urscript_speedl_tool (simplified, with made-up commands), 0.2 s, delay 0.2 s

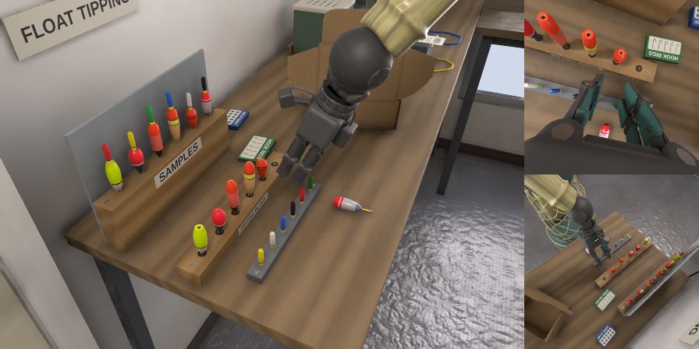R 50 451 597, -34 92 19, 47 -1 88, 36. Camera 1333, -2 62 78, 100 3 0

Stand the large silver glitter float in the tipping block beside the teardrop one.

speedl(in_tool([-0.075, 0.011, -0.058, 0.04, -0.71, -0.04]), a=5)
rq_move(174)
